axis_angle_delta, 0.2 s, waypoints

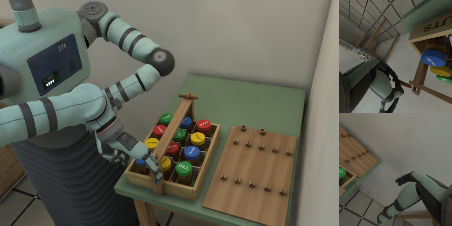R 508 -171 1069, -1 0 -100, 100 0 -1, 81, tips 13 -10 103, 18 89 104, 3 90 105. L 369 -76 978, 99 13 -1, -10 86 50, 1, tips 15 -27 90, 16 -46 92, 6 -37 56. Base. Camera 860 -534 1624, -45 65 -62, 86 51 -9

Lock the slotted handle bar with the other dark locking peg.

right position: 0.0 0.0 0.0; rotation: -0.95 -0.31 0.03 0.1
left position: 0.3 0.0 0.0; rotation: -0.26 0.97 0.00 0.3; gripper: 0.0; thumb: 0.0 -0.3 -0.1; index: 0.1 0.3 -0.1; middle: 0.0 0.0 0.0
base: 0.0 0.0 0.0
